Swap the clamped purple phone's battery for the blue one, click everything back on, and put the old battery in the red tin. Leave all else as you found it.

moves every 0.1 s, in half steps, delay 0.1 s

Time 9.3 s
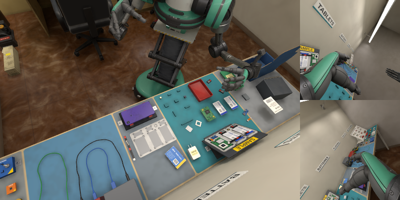C561 R489597385559519421419508441096t515488623i521606624m504606625r487607622l472604602e462664466 L591632360401503510511535593096t515512623i521394624m504394625r487393622l472396602e627678451

hold
Rm500498500
Ri498500500m500481499r500489501l500498501
Ri496500500m500456485r500458494l502476507
Ri495500500m502445462r502437467l506446496
Rm502459456r503450447l507439468
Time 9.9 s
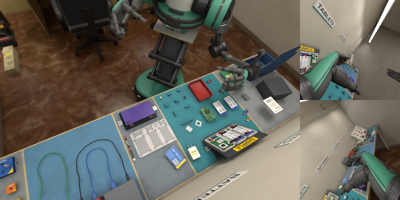C561 R489597385559519421419508441080t515488623i517606624m504561609r488562613l474577609e462664466 L591633360401503510511535593096t515512623i521394624m504394625r487393622l472396602e627678451

Ri498500500m502483469r502477457l505462455
Rl501489465
Rm500499494l500500486
Rm500500496r500500498l500501494
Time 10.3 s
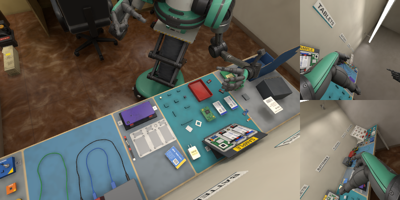C561 R489597385559519421419508441072t515488623i515605624m506544578r490539571l478538563e462664466 L591632360401503510511535593096t515512623i521394624m504394625r487393622l472396602e627678451

Rm500500497r500500498 Lm500502500
Rr500500498 Li498500500m500519499r500511501l500502501
Rr500500498 Li496500500m500544485r500542494l502524507
Li495500500m502555462r502563467l506554496
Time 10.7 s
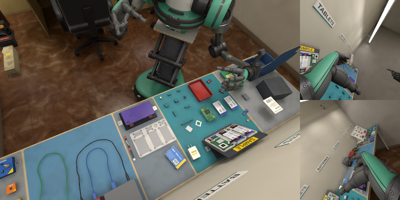C561 R489597385559519421419508441072t515488623i515605624m506544575r490539568l478539560e462664466 L591632360401503510511535593092t515512623i519394624m504416623r487410622l472402605e627678451

Rr500500498 Lm502541456r503551448l507561468
Rr500501499 Li498500500m502517469l504537454
Rr500501499 Ll502511463
Lm500501494l501500487
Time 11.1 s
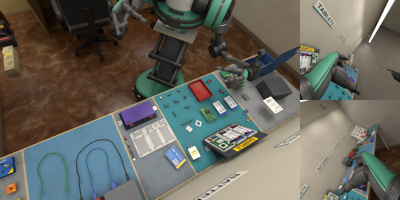C561 R489597385559519421419508441072t515488623i515605624m506544575r490540567l478539560e462664466 L591632360401503510511535593072t515512623i516395624m506456579r490461571l478461565e627678451

Lm500500496r500499495l501500495
B501498502
Ll500500498 B505492507
Ll500500499 B511483515
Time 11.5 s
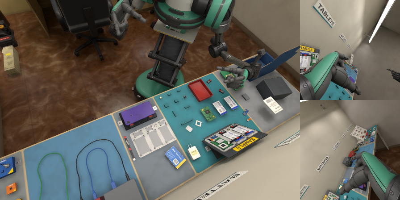C561 R489597385559519422420507441072t515488623i515605624m506544575r490540566l478539560e460664466 L591633360400502510510535593072t515512623i515395624m506456575r490460567l479461560e626678452

B516474523
B521466529
B526459535
R497500500 B530453541
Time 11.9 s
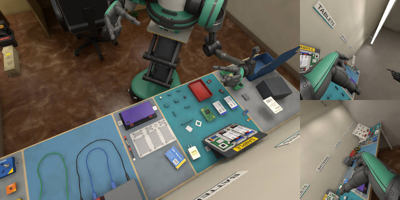C561 R483597379564519426424508436072t515488623i515605624m506544575r490540566l478539560e451664459 L586632361400502503504535594072t515512623i515395624m506456575r490460566l479461560e617678454

B533449546
B536445549
B538443551
B539441552
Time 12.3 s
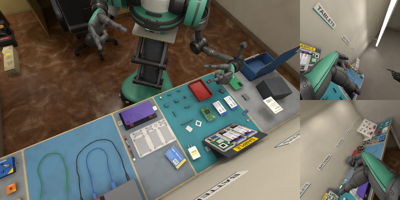C561 R470597363575519437435508425072t515488623i515605624m506544575r490540566l478539560e425664436 L575632362401503487489535593072t515512623i515395624m506456575r490460566l479461560e590678459

B539441553
B538442552
B536445549
B534448546
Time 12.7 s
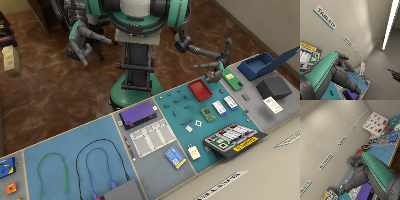C561 R460597346584519449447508416072t515488623i515605624m506544575r490540566l478539560e405664411 L564632361404503473475535591072t515512623i515395624m506456575r490460566l479461560e565678459

B531453542
B526459537
B521466530
B517473524
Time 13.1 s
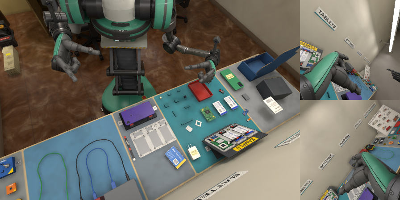C561 R455597333589519459457508410072t515488623i515605624m506544575r490540566l478539560e393664392 L557633359407503462465534587072t515512623i515395624m506456575r490460566l479461560e546678457

B512481517
B506489509
hold
hold
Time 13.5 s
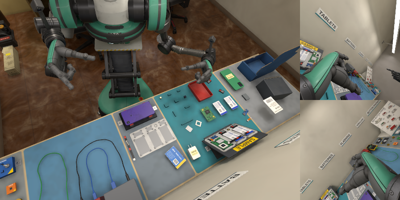C561 R454597329590519461460508409072t515488623i515605624m506544575r490540566l478539560e390664386 L555633358409503459463534586072t515512623i515395624m506456575r490460566l479461560e541678455

hold
hold
hold
hold
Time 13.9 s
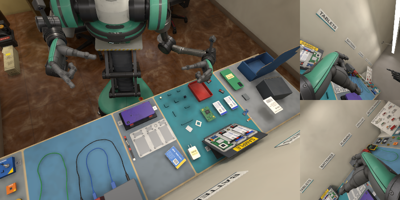C561 R454597329590519461459508409072t515488623i515605624m506544575r490540566l478539560e390664386 L555633358409503459463534586072t515512623i515395624m506456575r490460566l479461560e541678456

hold
hold
R507510501499496504500t500503501i500498501 L498506499499508492500t500497501i500502501
R516524500499490510500t500505501i500496501 L494512495499516480500t500492501i500508501
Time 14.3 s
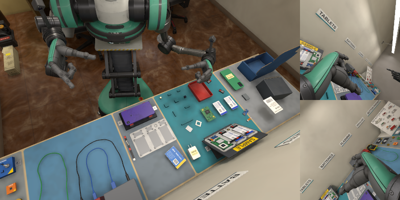C561 R455598330591519462460507409071t515488623i515605624m506544575r490540566l478539560e390664386 L555633359408504461465535587071t515512623i515395624m506456575r490460566l479461560e542678455

R525538498500484518500i500495501 L492518491498526469500t500489501i500512501
R533548499499478523500t500505501i500495501 L491524489497534463500t500488500i500511500
R535554499496476526500t500508502i500496501m500500499r500500499l501500499 L488526490497538458500t500493502i500504501m500500499r500500499
R538554499496476526500t500530503i500476502m500500497r500500497l501500497 L485526490498540456500t501469499i501527499m500500497r500500497l500499498
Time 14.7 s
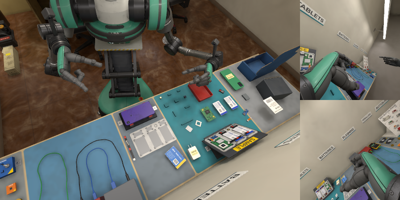C561 R460606330591531473471502404060t515494624i516595627m506544575r490540566l478539560e388665388 L553638358405524479491542590052t515499624i516409626m506456575r490460566l479461560e551675450

R537554500496476526500t500501499i500503498m500499500r501500500l501500500 L485526490498538456500t500496500i500502500m500501500r499500500l500499500
R537556500498476524500t500516500i500489500m500500499r500500499l500500499 L485526490497538458500t501476497i501523497m500500498r500500499l500500499
R540556500498478524500t500495499i499511498m500500501r500500501l500500501 L484526488495538456500t499498499i499502498m500500501r500500501l500500501
R540556500496478526500t500503499i499500497m500500501 L482528490495538456500t499502499i499500498r500500501
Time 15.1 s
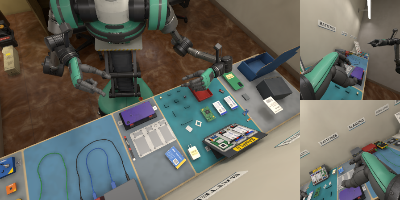C561 R468619330587547488488496401037t515510626i516580629m506544573r490540565l479539559e385664389 L550645357415552505530541586023t516480625i516426626m506456573r490460565l479461559e564668442

R540556500496476526500t500493498i499510496r500500501 L482528490497538458500t499515500i499486500
R540558500496476526500t500490499i500511497 L481528491497538458500t500517500i500484500
R541558501498478524500t500488499i500514499 L481526491495538456500e543448466
R543558500496478526500 L480528493495538456500e543442468
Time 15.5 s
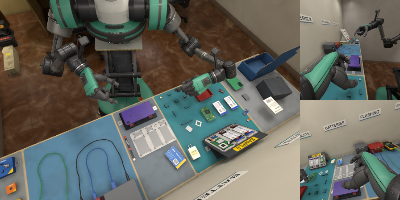C561 R478633331577564502509493401053t515501625i515594626m506543574r490540566l479539559e385662387 L547653355443578526567526569046t515495625i515412625m506456574r490460566l479461559e576657431

R544560501496478526500 L480530493497538458500i500498500e534448466
R544560501496478526500 L480530493497536458500e529448467
R546562502498478527500t500499500 L482524493497528466500e519460472
R546564502496478526500 L487516497497520476500
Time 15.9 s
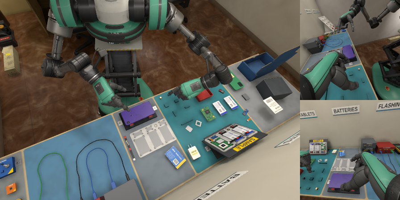C561 R487647332562578512526494404059t515497624i515598626m506543574r490540566l479539559e389660382 L545659354476591535587504549049t515497624i515410625m506456574r490460566l479461560e582646424

R548566502496478526500 L493508499498512487500
R547564501498478524500 L497502500
R538552501497484521500
R527538502498488514500
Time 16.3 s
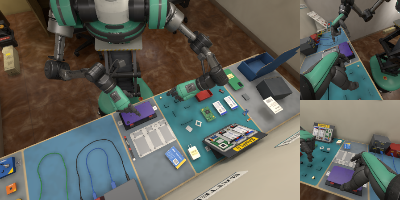C561 R496660332545587519541499409059t515496624i515598626m506543574r490540566l479539559e396658378 L544661354483592535590500544049t515497624i515410625m506456574r490460566l479461560e582645422

R514520502499494507500
R504506501500498503500
hold
hold
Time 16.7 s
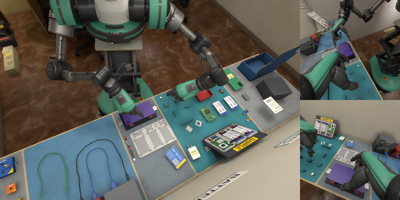C561 R497663332541589520544500410059t515496624i515597626m506543574r490540566l479539559e398658377 L544661354483592535590500544049t515497624i515410625m506456574r490460566l479461560e582645422

R498516499
R498534496
R498548496500502500500
R498550496
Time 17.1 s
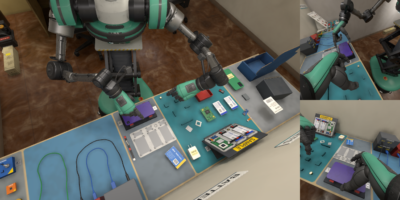C561 R497669332541589520544500410059t515496624i515598626m506543574r490540566l479539559e397660379 L544661354483592535590500544049t515497624i515410625m506456574r490460566l479461560e582645423

R498548499
R498542499e491508511
R500528500
R500514500
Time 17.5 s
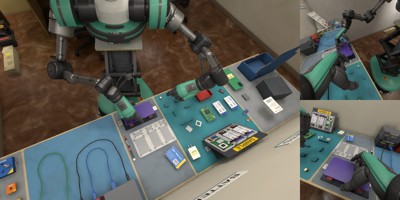C561 R497678332541589520543500410059t515496624i515597626m506543574r490540566l479539559e395662382 L544661354483592535590500544049t515497624i515410625m506456574r490460566l479461560e582646422

hold
R500502500
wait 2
Rt500503500i500499500
Rt500509500i500493500
Rt500512500i500490500
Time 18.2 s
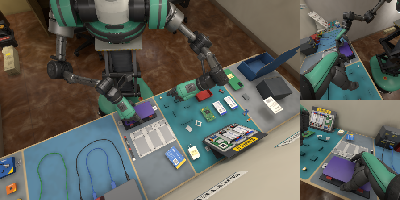C561 R497679332541589520543500410058t515497624i515597626m506543574r490540566l479539559e395662382 L544661354483592535590500544049t515497624i515410625m506456574r490460566l479461560e582646422

Ri500490500
Ri500498500
Rt501520500i501483501m500500497r500501498l500500498
Rt502535497i503469498r500500497
Rt502539495i503464496m500500497r500500497l501500497
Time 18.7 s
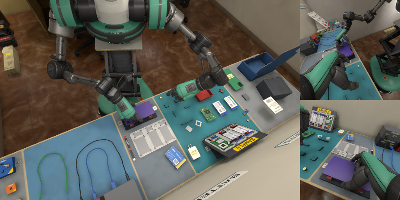C561 R497679332541589520543500410047t515504625i515589626m506543572r490541564l479539558e395662382 L544661354483592535590500544049t515497624i515410625m506456574r490460566l479461560e582646422

Rt502540493i503463494m500500497r500500497
Rt502539493m500500497r500500497l501501498
R500498500m500500497r500500497l500500498
R500496500m500500497r500500497l500500498
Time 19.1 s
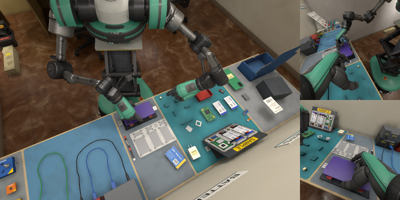C561 R497679332541589520543500410046t515505625i515589626m506543569r490540561l479540555e395662382 L544661354483592535590500544049t515497624i515410625m506456574r490460566l479461560e582646422

R500492500
R500490500m500500497r500501497l500501498
R500488500
R500486500m500500497l500501498
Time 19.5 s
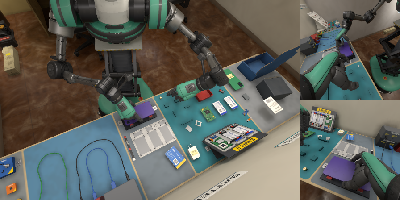C561 R497678332541589520543500410046t514505625i515589626m506543565r490541558l479540553e395662382 L544661354483592535590500544049t515497624i515410625m506456574r490460566l479461560e582646422

R500484500t504539493m500501498r499501499
R497490500
R500496500
R500498500m500501499r500501499l500501499
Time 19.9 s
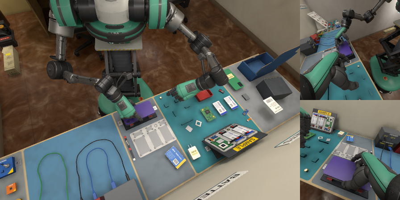C561 R497676332541589520543500410046t515506625i515590626m506544563r490542557l478541552e396662381 L544661354483592535590500544049t515497624i515410625m506456574r490460566l479461560e582645422

R500496500
R499494502
R499494502
R500494500
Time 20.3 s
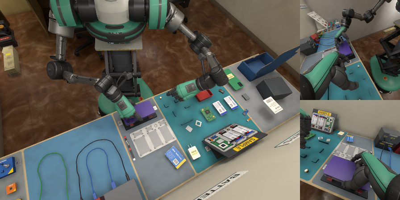C561 R497675332541589520543500410047t515506625i515590626m506545562r490542556l478542551e396661381 L544661354483592535590500544049t515497624i515410625m506456574r490460566l479461560e582646422

R500492500
R500488500
R499486502
R499482502
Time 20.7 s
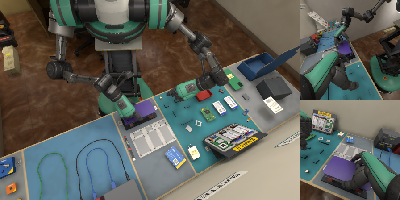C561 R497673332541589520543500410047t515506625i515590626m506545562r490542556l478542551e396661380 L544661354483592535590500544049t515497624i515410625m506456574r490460566l479461560e582646422

R500480500
R500486500
hold
hold
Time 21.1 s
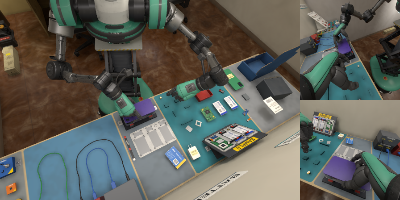C561 R497670332541589520543500410047t515506625i515590626m506545562r490542556l478542551e396660380 L544661354483592535590500544049t515497624i515410625m506456574r490460566l479461560e582646422

R480502493t502535495i502466496r500501500
R456504483t502531496i502470497
R428506473t502528497i502473498
R409508464t501526498i502475499
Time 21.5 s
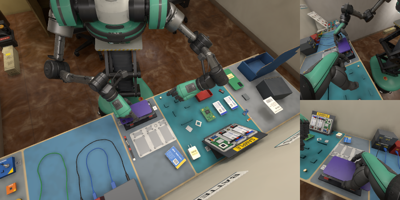C561 R489671328541589520543500410047t516506625i515590626m506545562r490543556l478542551e390660381 L544661354483592535590500544049t515497624i515410625m506456574r490460566l479461560e582646422

R399510461t501524498i502476499
R399510458t501523498i501478499
R399510458t501523498
R401508459t501522498i501479499
